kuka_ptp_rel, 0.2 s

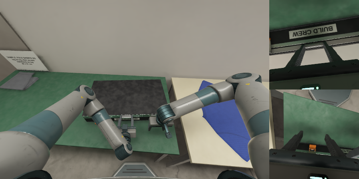R joints 75 34 -119 131 -131 73 -73, 391 -148 109, 9 1 -100, -2 100 1, 85. L joints 64 6 -140 119 -4 -115 139, 473 59 107, 89 2 -45, -2 100 1, 70. Torso joints 885. Base. Head 0 49. Camera 134 -2 807, 66 0 -75, 0 -100 0

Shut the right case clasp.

R: PTP_REL {A1 1.94, A2 0.24, A3 0.85, A4 2.50, A5 2.21, A6 1.56, A7 0.95}
R: GRIP(90.0)
L: PTP_REL {A1 -0.93, A2 1.49, A3 1.70, A4 0.49, A5 -1.81, A6 -0.02, A7 -2.50}
L: GRIP(62.9)
